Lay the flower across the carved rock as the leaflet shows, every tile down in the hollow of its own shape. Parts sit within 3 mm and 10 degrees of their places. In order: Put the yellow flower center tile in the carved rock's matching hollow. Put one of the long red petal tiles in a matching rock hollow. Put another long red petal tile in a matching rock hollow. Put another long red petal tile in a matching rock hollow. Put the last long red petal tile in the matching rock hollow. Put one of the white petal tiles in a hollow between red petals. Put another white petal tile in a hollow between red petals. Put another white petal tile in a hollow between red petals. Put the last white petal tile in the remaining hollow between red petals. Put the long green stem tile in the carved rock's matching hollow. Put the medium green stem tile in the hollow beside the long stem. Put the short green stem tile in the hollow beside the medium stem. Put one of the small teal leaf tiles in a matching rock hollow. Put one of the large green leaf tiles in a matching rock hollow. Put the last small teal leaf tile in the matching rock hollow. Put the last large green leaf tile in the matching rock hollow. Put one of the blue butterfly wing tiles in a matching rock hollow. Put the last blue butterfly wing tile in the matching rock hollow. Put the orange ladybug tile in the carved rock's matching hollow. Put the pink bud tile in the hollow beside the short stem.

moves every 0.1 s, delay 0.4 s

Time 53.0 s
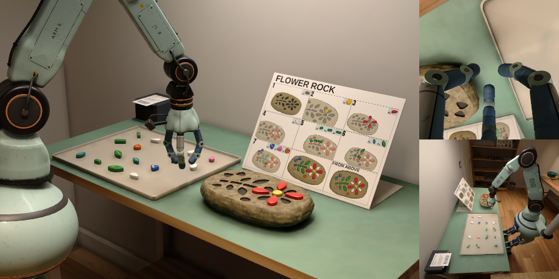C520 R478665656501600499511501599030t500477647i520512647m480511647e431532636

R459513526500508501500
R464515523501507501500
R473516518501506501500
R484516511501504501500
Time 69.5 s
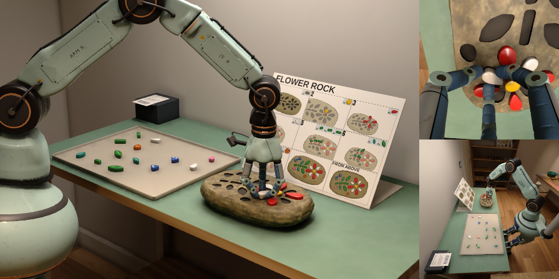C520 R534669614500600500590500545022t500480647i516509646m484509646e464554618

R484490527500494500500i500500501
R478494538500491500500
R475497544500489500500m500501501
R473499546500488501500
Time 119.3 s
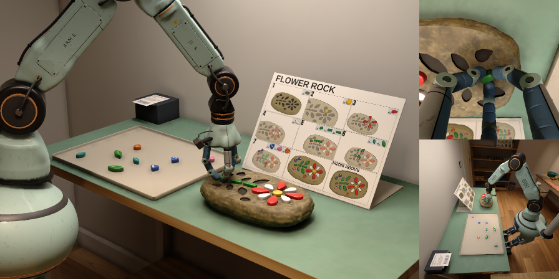C520 R509670640500600500469500595013t500486647i512507647m486508647e451543631

hold
hold
R500499500
R499494501
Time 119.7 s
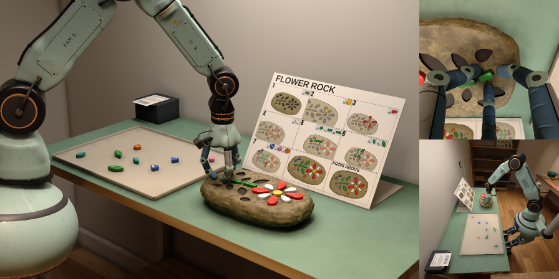C520 R509670640500600500469500595028t500478647i519511647m480511647e451543631

R496488504
R487486512500501500500
R477488522500502500500
R468493532500503500500
R463497537500504500500
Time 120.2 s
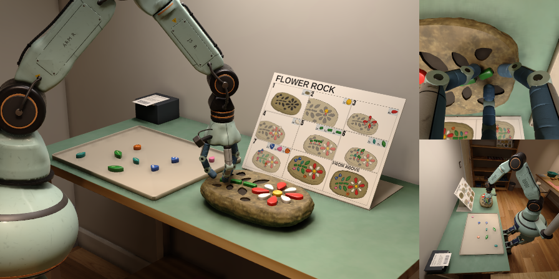C520 R509667641500600500469500595028t500478647i519511647m480511647e449541631

R461499539500505501500
R461500538500505501500
R461502539501504501500
R460502539501504500500
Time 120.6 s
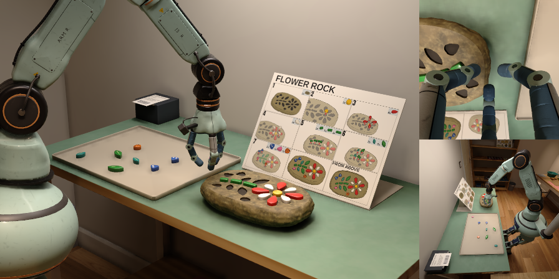C520 R496664653501600500473501596028t500478647i519511647m480511647e440536635

R462503538500505500500
R462504538500505501500
R461506539501504501500
R462507538501504501500
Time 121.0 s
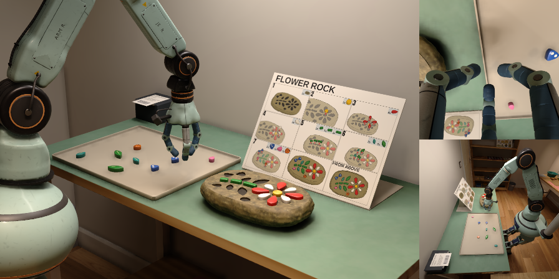C520 R479664670501600500480501598028t500478647i519511647m480511647e432534641

R462510537501504501500
R463512537501505501500
R467514534501504500500
R472516529501504500500
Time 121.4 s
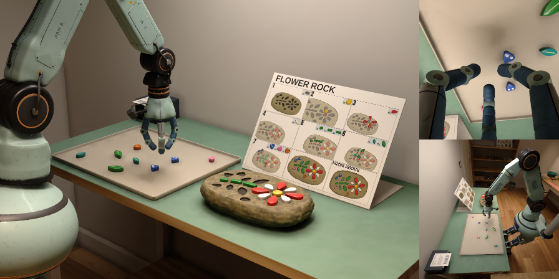C520 R464666685501600499486501599029t500478647i519511647m480511647e427534646

R481517519
R489515510500502501500
R496509505
hold
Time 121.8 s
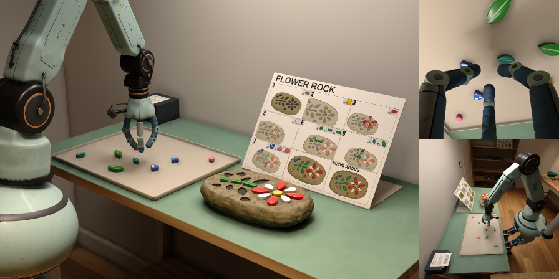C520 R448671700501600500492500600029t500478647i519511647m480511647e423537655

hold
R500500499
hold
hold
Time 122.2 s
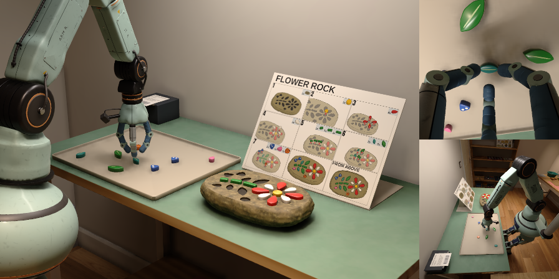C520 R444676704500600499495501600029t500478647i519511647m480511647e423541662

R500505500
R500511500500499500500
R500513500
R500512500
R500509500
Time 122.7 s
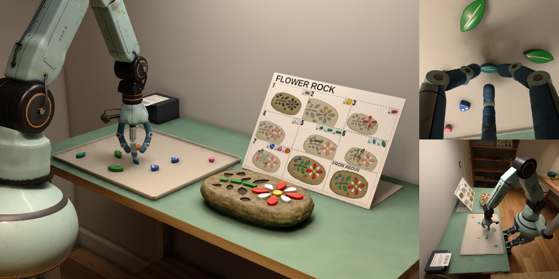C520 R444676704500600500495500600029t500478647i519511647m480511647e423541662

R500506500
hold
hold
hold
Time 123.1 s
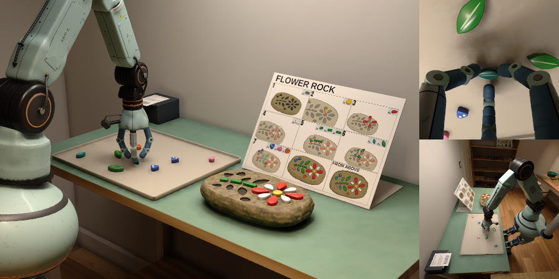C520 R444681704500600500494500600029t500478647i519511647m480511647e425544665

Rt500506500i496497500m505497500
hold
Rt500506500i496498500m505497500
Rt500506500i495498500m505497500
Rt500502499i499500499m502499499
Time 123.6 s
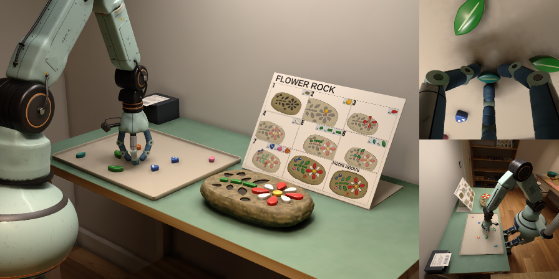C520 R444683704500600500494500600028t500478647i519511647m480511647e425545665

Rt500504498i495497498m506497497
R500497500i495497497
R500490500
R505482495500501500500
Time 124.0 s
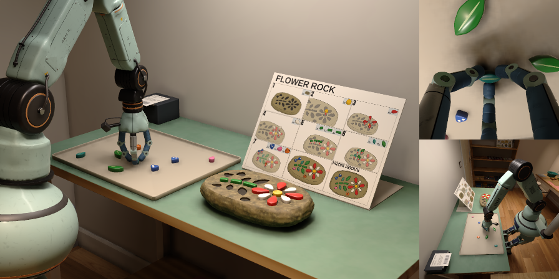C520 R444683704500600500494500600018t500484648i516509647m484509648e425545665

R512477487500504500500
R521475478500507500500
R528477470500509500500
R533480464500510500500
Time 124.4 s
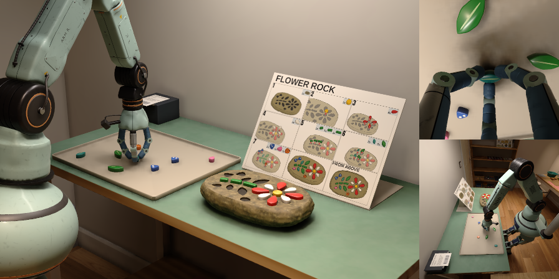C520 R444680704500600500494500600018t500484647i515508647m485509647e425543664

R536484461500511500500
R537488460499511500500
R536491461499511500500
R537493461499511500500
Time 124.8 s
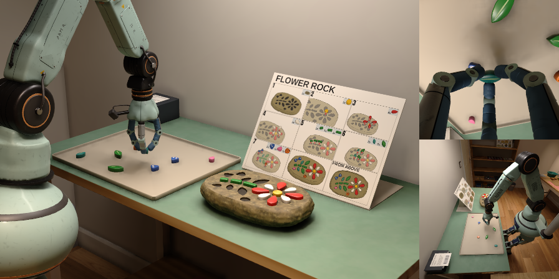C520 R456669691500600501507499600018t500484647i515508647m485509647e425535651

R538494460499511499500
R537496460499511499500
R537498460499511499500
R537499461499511500500
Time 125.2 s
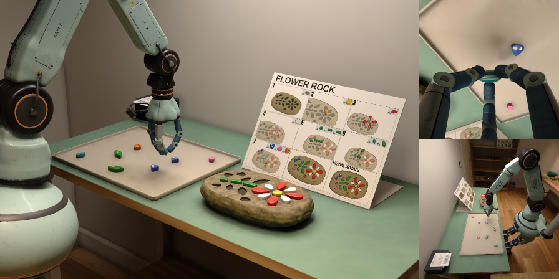C520 R472664674499600501523500597018t500484647i515508647m485509647e429533642

R538500461499510500500
R538501460500510499500i495499498m505496497
R537500460500511499500
R535501462499511499500
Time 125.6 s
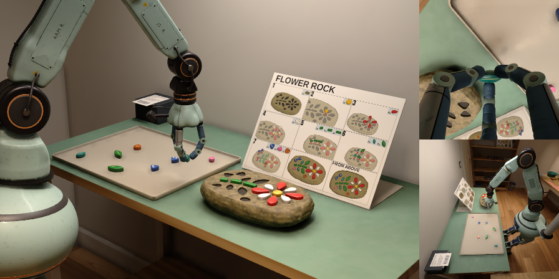C520 R487663659500600500537500593018t500484647i515508647m485509647e434534638

R532503466499510500500
R526505473499508500500
R518507481499505499500
R510506489500503499500
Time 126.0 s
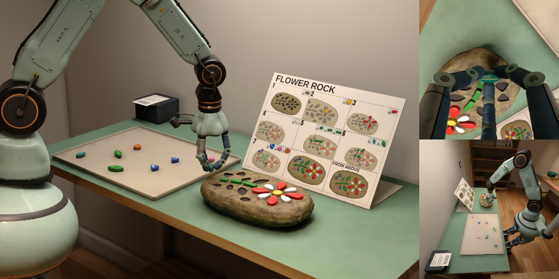C520 R505663639500600501553500585018t500484647i515509646m485508647e445538630

hold
hold
R500500501499500499500
hold
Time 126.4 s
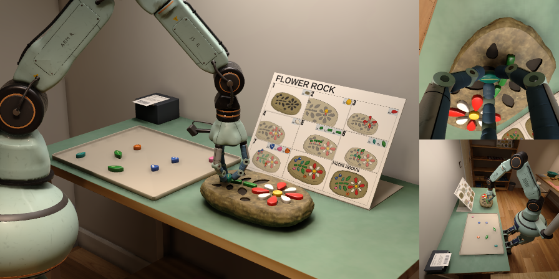C520 R513666631500600500560500580018t500484647i515509646m485508647e451542626

R500500500
R500502499500501500500i496498498m505498498
R500505499500502500500
R500507499
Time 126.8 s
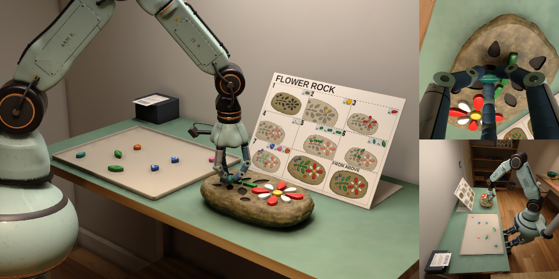C520 R513666631500600500561500580018t500484647i515509646m485508647e451542626

R500507500
R500507500
R500505500
R500503500
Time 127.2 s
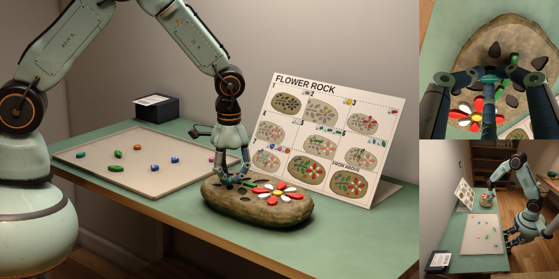C520 R513667630500600500562500579018t500484647i515509646m485509647e452543626

hold
hold
Rt500502499i497499499m504498499
Rt500501500i499500500m501499500
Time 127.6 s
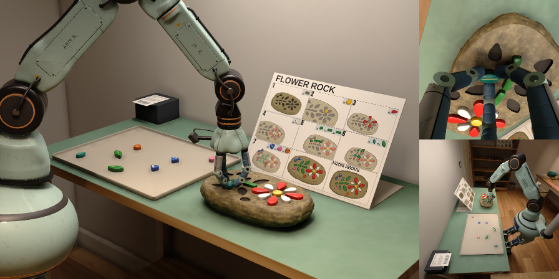C520 R513670630500600500562500578018t500484647i515509646m485509647e453544627

Rt500499500i501501500m499500500
Rt500497500i503502500m497502500
Rt500495500i504503500m496503500
Rt500494500i505503500m496503500
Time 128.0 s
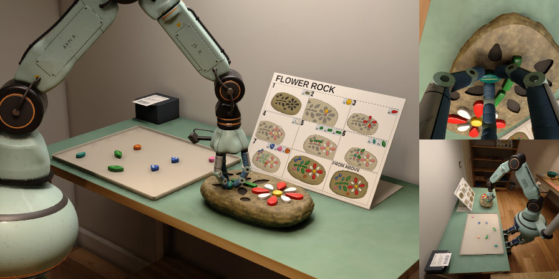C520 R513670630500600500562500578019t500484647i516509647m484509647e453544627

Ri502501500m498501500
Rm499500499
R500499500
R499493501
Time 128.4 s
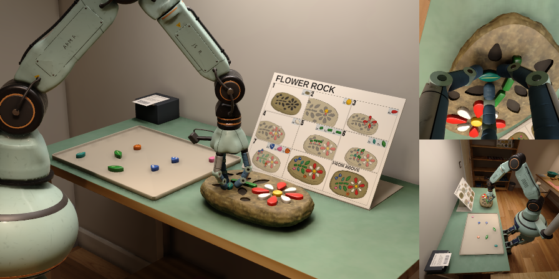C520 R513670630500600500562500578028t500479647i519511647m481511647e453544627

R496488503
R485487510500499501500
R474488519500497501500
R465492527500494500500
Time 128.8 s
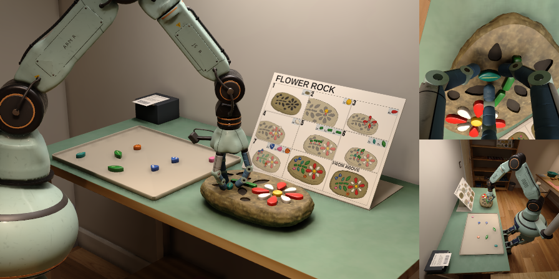C520 R513669630500600500562500578030t500477647i520511647m480511646e453544627

R459497530500493500500
R457499531500493500500
R456500532500492501500
R456500533501492501500
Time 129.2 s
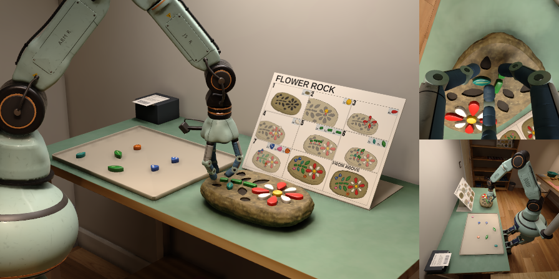C520 R505664636500600500559500580030t500477647i520511647m480512646e447539628

R456501533501493501500
R457501532500493501500
R457502531500492501500
R457503532501492500500
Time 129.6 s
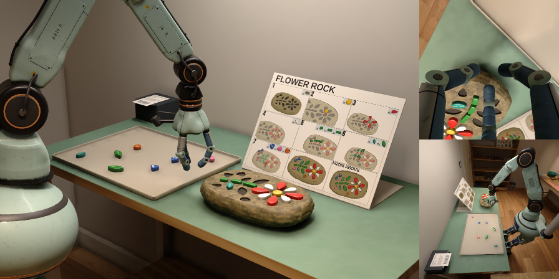C520 R484664652501600500549500587030t500477647i520511647m480512646e433532634

R456504532501493500500
R457506532501493501500
R457508532500492501500
R458510532500492501500
